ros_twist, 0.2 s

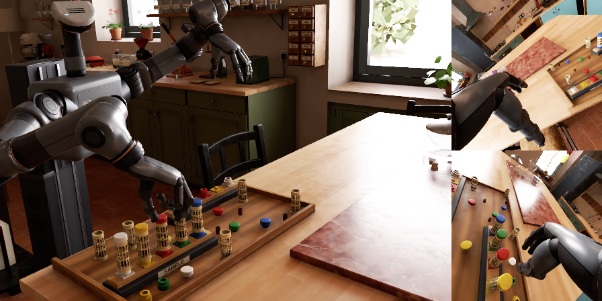R 604 -455 153, 0 1 -100, 84 54 0, 30, tips 17 24 124, 26 70 125, 6 70 125, -13 40 67. L 504 161 334, 0 0 -100, -97 26 0, 96, tips 17 13 122, 29 -106 123, 6 -107 125, -18 -107 121. Camera 1048 -1196 549, -37 88 -30, 93 37 -4

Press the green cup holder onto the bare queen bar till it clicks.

right_twist: {linear: {x: 0.014, y: -0.156, z: -0.148}, angular: {x: -0.02, y: -0.02, z: 0.08}}
right_gripper: {position: 0.030}
right_thumb: {thumb_x: 0.000, thumb_y: 0.000, thumb_z: 0.000}
right_index: {index_x: 0.000, index_y: 0.000, index_z: 0.000}
right_middle: {middle_x: 0.000, middle_y: 0.000, middle_z: 0.000}
right_ring: {ring_x: 0.000, ring_y: 0.000, ring_z: 0.000}
left_twist: {linear: {x: 0.000, y: 0.000, z: 0.000}, angular: {x: 0.00, y: 0.00, z: 0.00}}
left_gripper: {position: 0.096}
left_thumb: {thumb_x: 0.000, thumb_y: 0.000, thumb_z: 0.000}
left_index: {index_x: 0.000, index_y: 0.000, index_z: 0.000}
left_middle: {middle_x: 0.000, middle_y: 0.000, middle_z: 0.000}
left_ring: {ring_x: 0.000, ring_y: 0.000, ring_z: 0.000}
